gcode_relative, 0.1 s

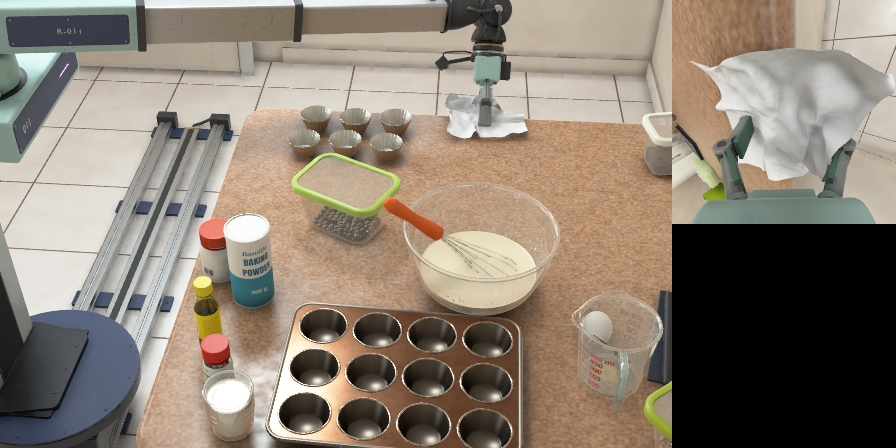R 1002 195 884, 0 -57 -82, 0 82 -57, 78. Base. Camera 933 -1505 1988, -11 77 -63, 99 12 -3

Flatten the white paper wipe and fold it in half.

G91 G1 X0.2 Y-1.3 Z2.5 A4.0 B0.0 C0.0 S76.9
